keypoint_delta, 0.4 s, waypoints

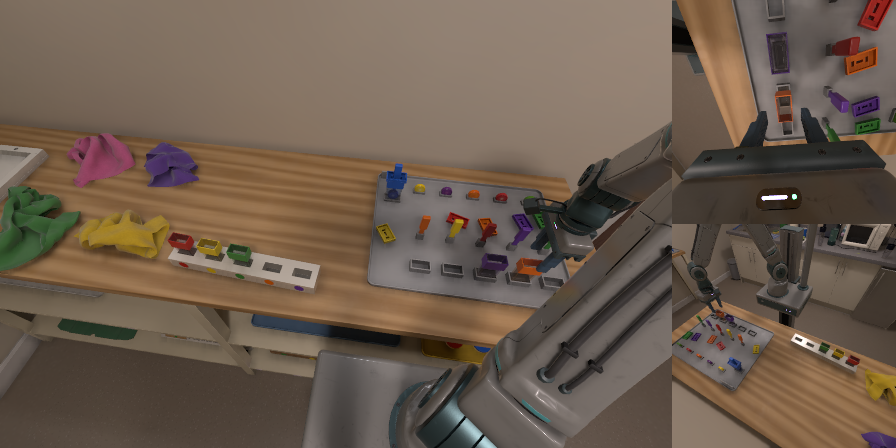R 451 592 367, 0 100 0, 16 0 99, 48. Base. Camera 1573, 0 79 61, 100 0 0

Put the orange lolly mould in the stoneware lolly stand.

R501543500500501500499501501 B500500500
